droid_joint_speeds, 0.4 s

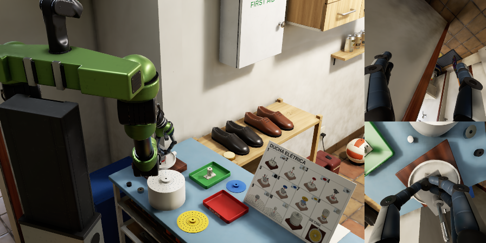R joints -22 21 84 -38 -93 -109, 595 -90 1002, -1 0 -100, -57 82 1, 15, tips 0 -16 144, 12 15 146, -12 15 146. L joints 41 36 77 -30 -114 -46, 532 686 1112, 33 34 -88, -94 6 -33, 126, tips 0 75 145, 12 -74 147, -12 -74 147. Torso joints 772. Base. Camera -994 -765 2129, 82 30 -49, 34 -94 -2

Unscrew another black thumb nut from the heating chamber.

[0.18, -0.19, 0.28, 0.95, 0.68, -1.70, 1.00, 0.000, -0.002, 0.001, 0.000, 0.001, 0.000, 0.000, 0.001, 0.000, 0.00, 0.00, 0.00, 0.00, 0.00, 0.00, 0.00, 0.000, 0.000, 0.000, 0.000, 0.000, 0.000, 0.000, 0.000, 0.000, 0.000, 0.000, 0.000, 0.000]
